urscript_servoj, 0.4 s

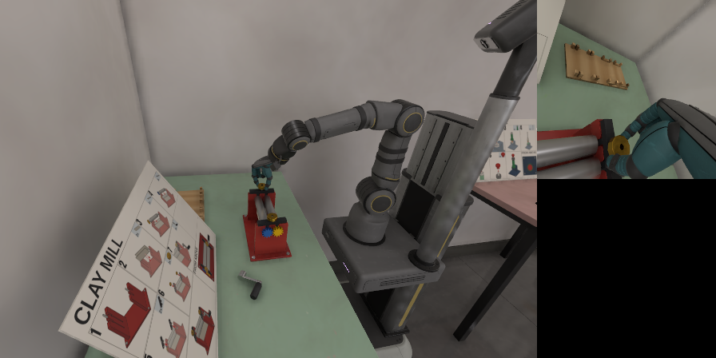R joints 11 -8 13 112 -32 58 63, 436 -56 137, -5 -1 -100, 66 -75 -2, 12, tips 13 21 104, 13 54 105, 6 37 54. Torso joints 386. Base. Camera 567 614 536, -19 -85 -48, -98 19 5
servoj([0.1890, -0.1461, 0.2246, 1.9618, -0.5575, 1.0042, 1.1032])
rq_move(217)
set_thumb([0.013, 0.021, 0.104])
set_index([0.013, 0.054, 0.105])
set_middle([0.006, 0.037, 0.054])
set_torso([0.386])
set_base([0.000, 0.000, 0.0000])

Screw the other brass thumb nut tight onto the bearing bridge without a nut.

servoj([0.1820, 0.0485, 0.3113, 1.7636, -0.6535, 1.3848, 1.6537])
rq_move(255)
set_thumb([0.016, 0.047, 0.095])
set_index([0.017, 0.030, 0.095])
set_base([0.000, 0.000, -0.0001])
